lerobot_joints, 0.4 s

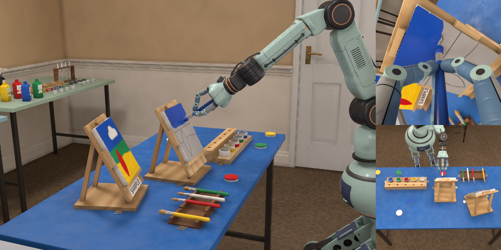R joints -15 8 110 -85 26 -79, 590 51 248, 76 -22 -61, -59 15 -80, 5, tips 0 -9 145, 10 6 145, -10 5 145. Torso joints 177. Base. Camera 427 1634 608, 12 -96 -25, -99 -12 -1
{"j1.pos": -15.0, "j2.pos": 8.0, "j3.pos": 109.9, "j4.pos": -85.4, "j5.pos": 26.1, "j6.pos": -78.5, "grip.pos": 4, "thumb_x.pos": 0.0, "thumb_y.pos": -8.9, "thumb_z.pos": 144.7, "index_x.pos": 10.3, "index_y.pos": 6.1, "index_z.pos": 145.3, "middle_x.pos": -9.8, "middle_y.pos": 5.3, "middle_z.pos": 145.2, "t1.pos": 176.7, "forward.pos": 0.0, "left.pos": 0.0, "turn_left.pos": 0.0}

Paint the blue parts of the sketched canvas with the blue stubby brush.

{"j1.pos": -9.5, "j2.pos": 5.5, "j3.pos": 111.4, "j4.pos": -84.5, "j5.pos": 21.7, "j6.pos": -82.3, "grip.pos": 10, "thumb_x.pos": -1.0, "thumb_y.pos": 7.6, "thumb_z.pos": 134.8, "index_x.pos": -16.4, "index_y.pos": -7.0, "index_z.pos": 125.4, "middle_x.pos": 18.2, "middle_y.pos": -7.7, "middle_z.pos": 123.2, "t1.pos": 176.7, "forward.pos": 0.2, "left.pos": 0.0, "turn_left.pos": 0.0}
